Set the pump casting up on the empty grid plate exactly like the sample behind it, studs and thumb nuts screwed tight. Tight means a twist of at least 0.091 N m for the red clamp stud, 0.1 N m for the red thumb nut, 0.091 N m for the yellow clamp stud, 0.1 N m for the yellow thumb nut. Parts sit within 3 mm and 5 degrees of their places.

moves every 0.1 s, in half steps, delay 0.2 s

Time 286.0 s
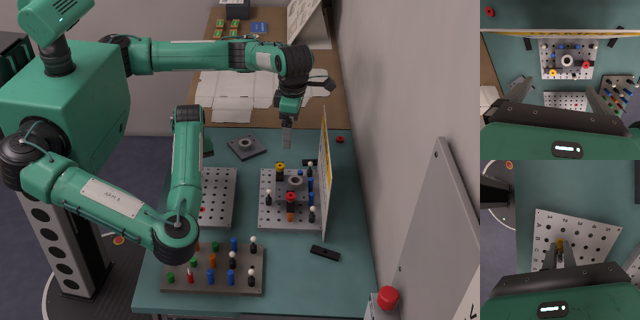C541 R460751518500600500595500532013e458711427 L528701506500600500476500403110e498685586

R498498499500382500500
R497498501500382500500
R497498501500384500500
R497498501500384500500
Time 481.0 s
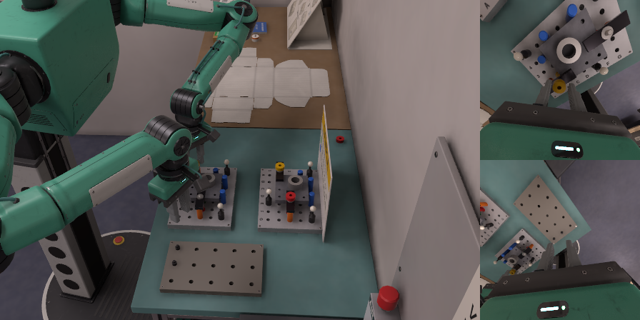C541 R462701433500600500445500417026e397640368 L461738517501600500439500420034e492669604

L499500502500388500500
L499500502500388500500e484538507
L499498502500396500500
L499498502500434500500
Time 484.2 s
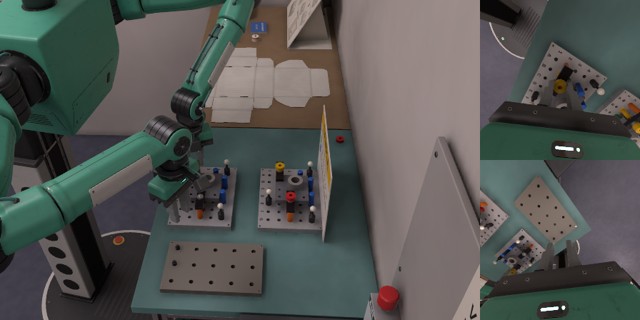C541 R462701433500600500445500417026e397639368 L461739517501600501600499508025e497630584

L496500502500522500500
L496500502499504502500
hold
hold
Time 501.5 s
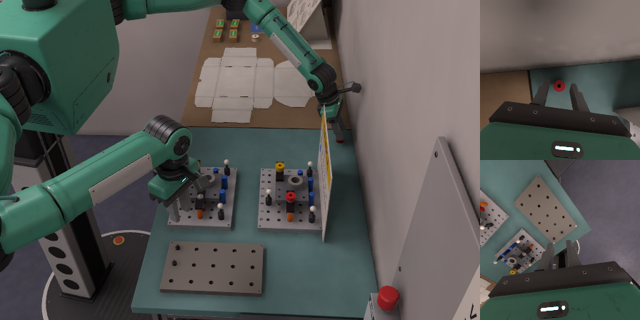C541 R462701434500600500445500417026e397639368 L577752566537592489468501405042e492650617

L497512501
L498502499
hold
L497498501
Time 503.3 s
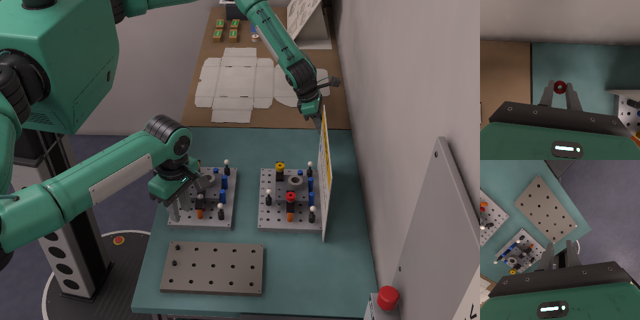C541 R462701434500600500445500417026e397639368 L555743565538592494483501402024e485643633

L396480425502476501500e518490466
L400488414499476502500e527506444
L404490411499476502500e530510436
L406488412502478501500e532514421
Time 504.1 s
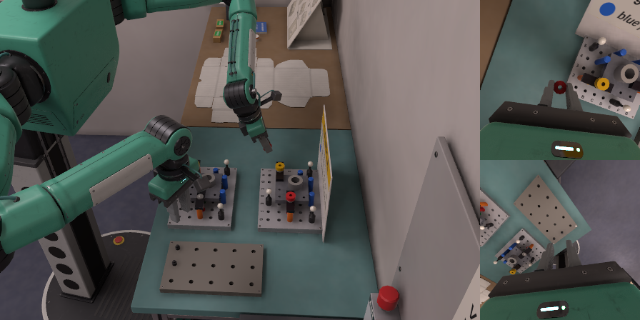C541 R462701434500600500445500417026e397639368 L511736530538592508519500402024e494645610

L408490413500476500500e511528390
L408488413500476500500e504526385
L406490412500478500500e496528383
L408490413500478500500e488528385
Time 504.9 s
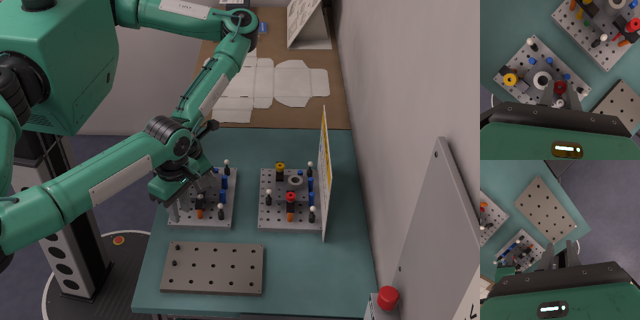C541 R462701433500600500445500417026e397639368 L471733491533592520552500415024e493657561

L486510489
hold
hold
hold
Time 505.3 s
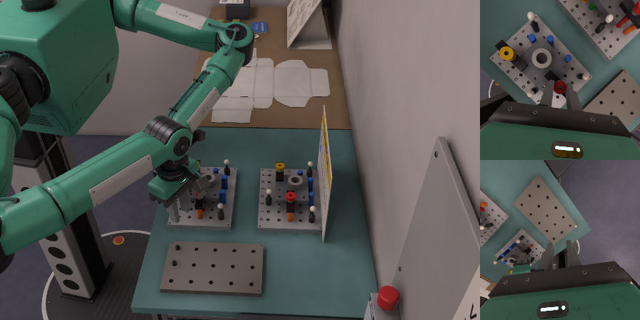C541 R462701434500600500445500417026e397639368 L467735487532592521555500416024e491660556

hold
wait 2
L500500504
hold
hold
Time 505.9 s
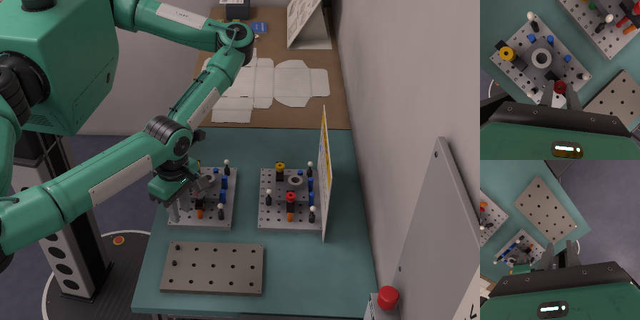C541 R462701433500600500445500417026e397639368 L467735487532592521555500416024e491660556

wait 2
L498502503
L498506503
L499510502
L499508502
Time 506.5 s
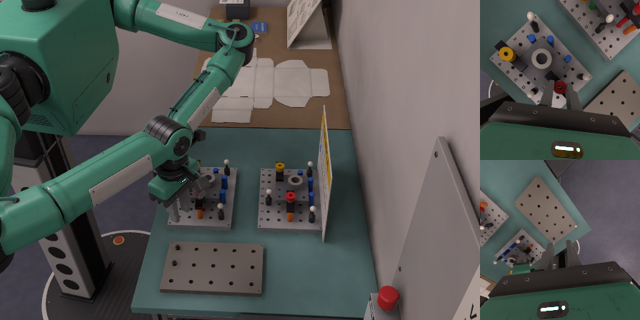C541 R462701433500600500445500417026e397639368 L467736487532592521554500416024e491661556

hold
L499498502
hold
hold
hold
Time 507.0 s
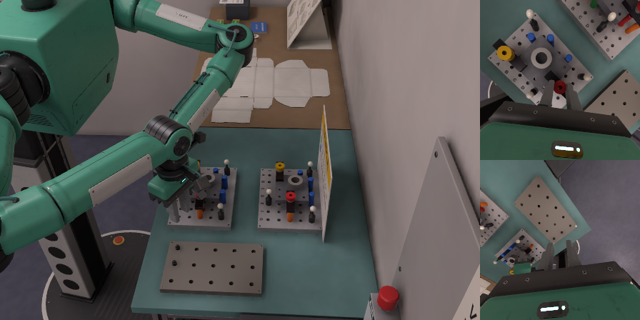C541 R462701433500600500445500417026e397639368 L467737487532592521555500416024e491662556

hold
hold
L499498502500500500518
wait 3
L498500503492490509500
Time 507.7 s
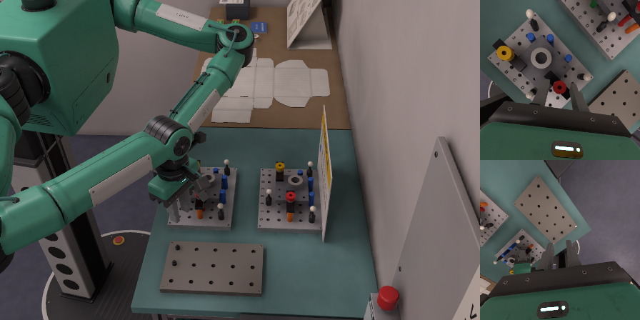C541 R462701433500600500445500417026e397639368 L467737487532592521555500416042e491662556

L496500502480472525500
L496500502470460533500
L496500502465456535500
L496500502472466527500
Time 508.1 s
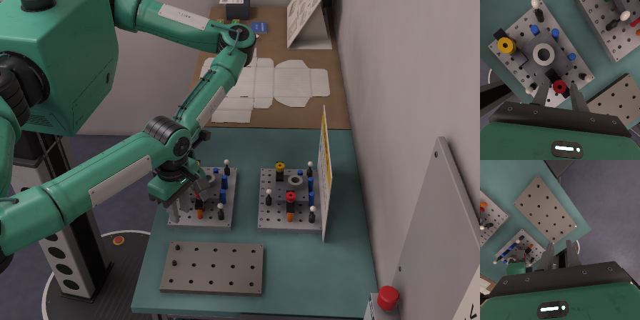C541 R462701433500600500445500417026e397639368 L467737487514598512569499428042e492667566

hold
L498498499496498502500
hold
hold
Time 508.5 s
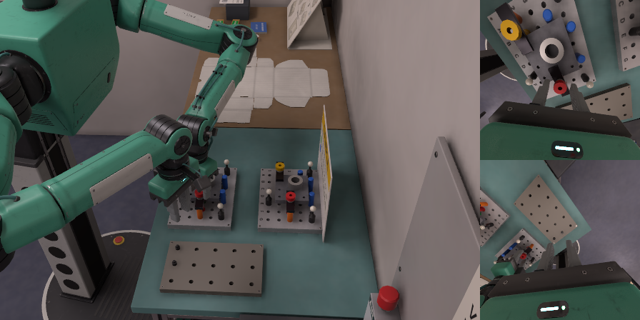C541 R462701434500600500445500417026e397639368 L466737487501600500579499439042e492672576

hold
L498498503500500500460
L497498501500498500460
L497498501500500500467
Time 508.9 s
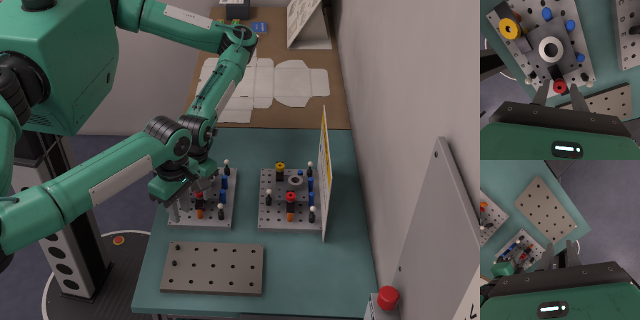C541 R462701434500600500445500417026e397639368 L467738487501600500579500439033e492672576

hold
hold
hold
L498500499500548500500e506480494
L498500499500598500500
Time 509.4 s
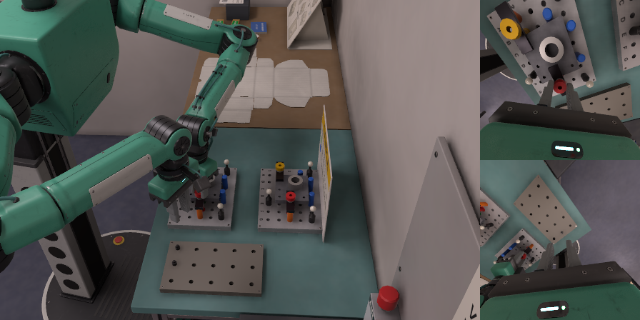C541 R462701434500600500445500417026e397639368 L466738487501600500579500439025e492672576

L497500501500614500500
L497500501500616500500e508468491
L497500501500616500500
L497500501500614500500e506468490
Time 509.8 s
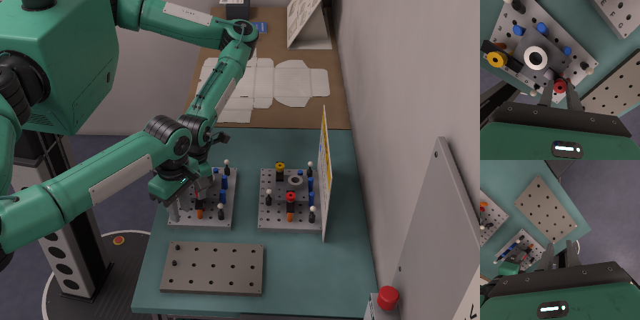C541 R462701434500600500445500417026e397639368 L466738487501600500522500402025e494665574

L497500501498614499500
L497500501498614499500
L497500501500614500500e503474490
L497500501500614500500
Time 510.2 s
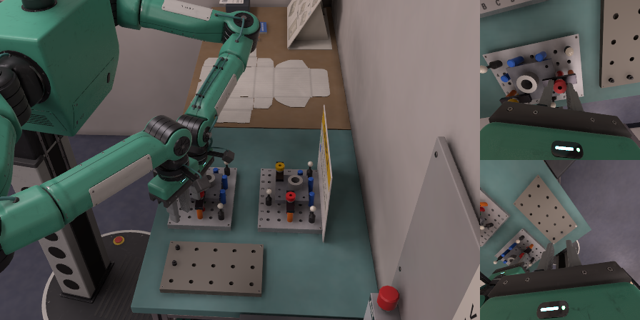C541 R462701433500600500445500417026e397639368 L466738487501600500439500421025e495659573

L497500501498614499500
L497500501498614499500e502476492
L497500501500614500500
L497500501500614500500
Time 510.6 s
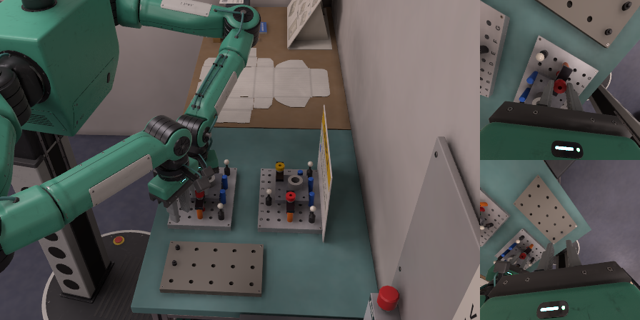C541 R462701434500600500445500417026e397639368 L466738487501600500400501496025e496653570

L497500501499614502500e501480494
L497500501497614501500
L497500501498612499500
L497500501500612500500e499486490
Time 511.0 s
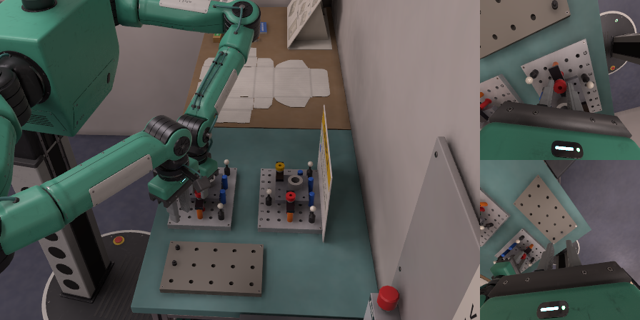C541 R462701434500600500445500417026e397639368 L466738487500600500433500575025e496649569

L497500501500614500500
L497500501498614499500e500484493
L497500501497614501500
L497500501499614502500
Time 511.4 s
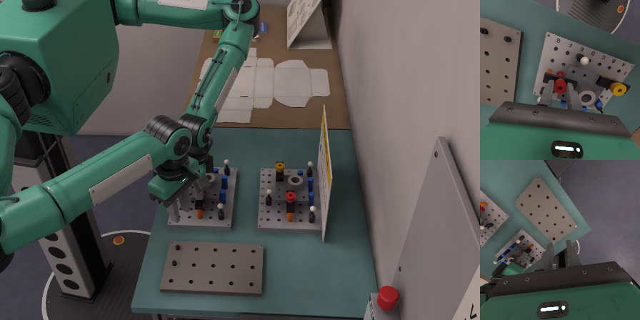C541 R462701434500600500445500417026e397639368 L466738487501600501514499599025e496645567

L497500501497614501500e498490492
L497500501497612501500
L497500501497612501500
L497500501497606501500e500494493
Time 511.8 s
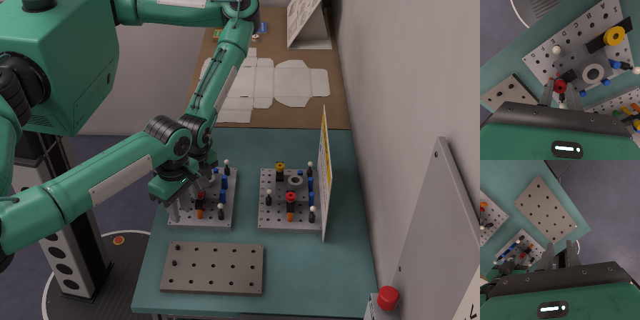C541 R462701434500600500445500417026e397639368 L467738487501600501585499552025e496642565

L497500501499566502500
L497500501499522502500
hold
hold
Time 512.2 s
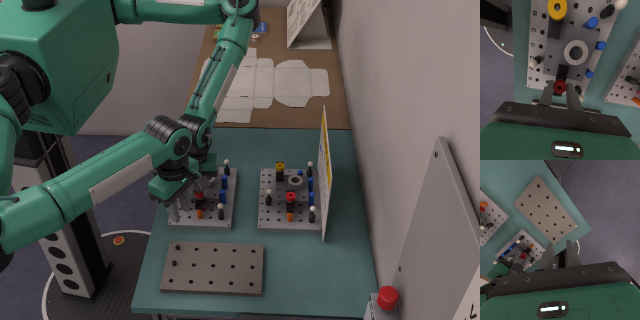C541 R462701434500600500445500417026e397639368 L467738487501600501600499493025e495640565

L499498502500500500500
hold
hold
hold
L499498502500500500500
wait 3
L497500501499450502510
L497500501499404502508
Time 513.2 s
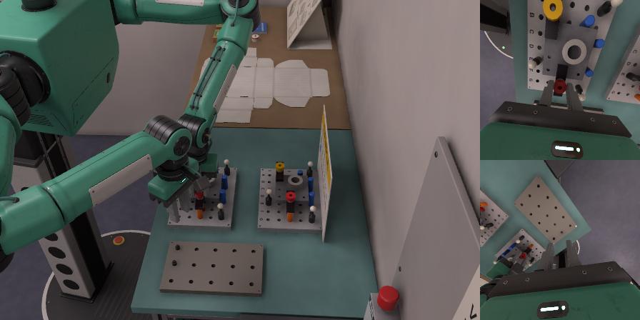C541 R462701433500600500445500417026e397639368 L467738487501600501600499492025e495640565

L499500502500390500500e501510505
L499498502500390500500
L496498502500390500500
L496500502500390500500
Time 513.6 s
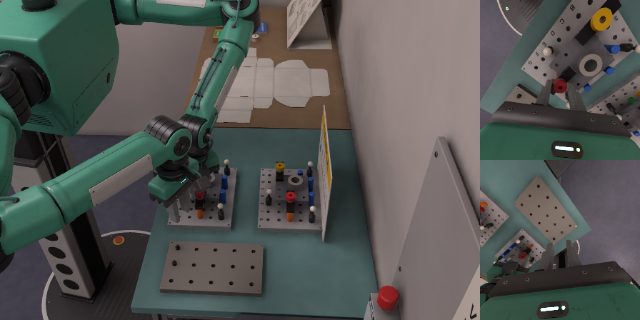C541 R462701433500600500445500417026e397639368 L467738486500600500576500565033e496643566

L498500503501390498500e499516502
L499498502500390500500
L499498502500390500500e500516504
L500500504502390501500
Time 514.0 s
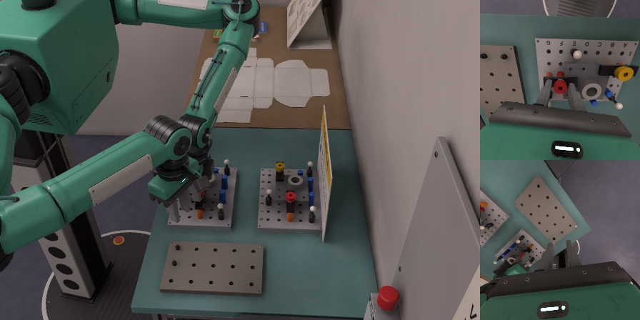C541 R462701433500600500445500417026e397638368 L466738486500600500501500600033e496647568

L499498502500390500500e500516504
L499498502500390500500
L498498503500390500500
L498498503500390500500e498520503
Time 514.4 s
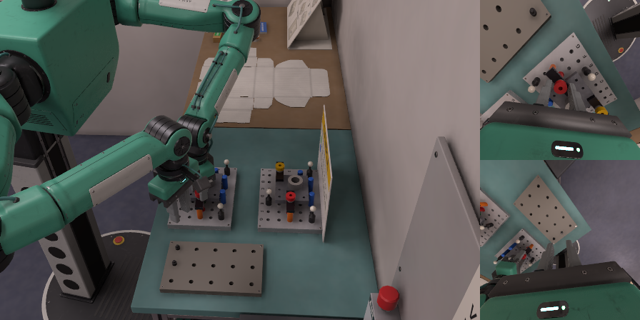C541 R462701433500600500445500417026e397639368 L466738486500600500425500566033e496651569

L499498502500392500500
L499498502500392500500e499520506
L496500502500390500500
L498500503500390500500e498524508
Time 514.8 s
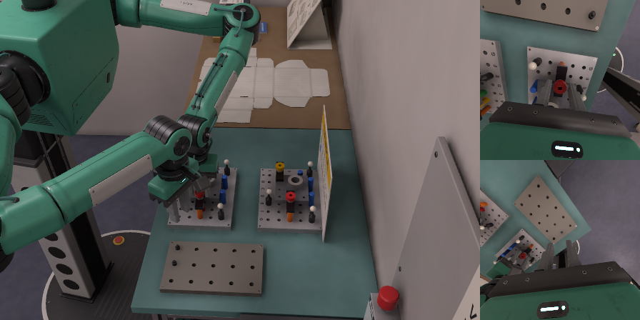C541 R462701433500600500445500417026e397639368 L466738486501600500401501488033e496655571

L501498503500390500500
L499498502500390500500e498522508
L499500502499390502500
L499498502500390500500
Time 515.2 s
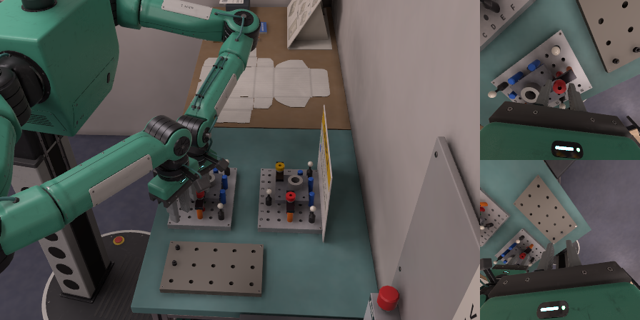C541 R462701433500600500445500417026e397639368 L466738486501600500443501418033e495660573

L498498503500390500500e494526506
L496498502500390500500
L499498502500390500500
L499500502500398500500e493528508
